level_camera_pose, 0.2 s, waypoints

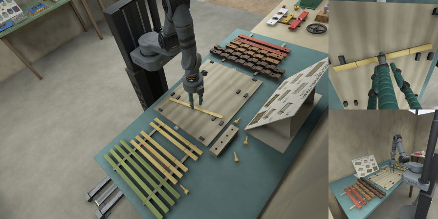R 18 836 667, 0 100 1, -100 0 4, 43. Base. Camera 869, -15 78 61, 98 18 0
R505709417500600501400500504043 B500500500

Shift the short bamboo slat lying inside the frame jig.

R504711417500600500400500504043
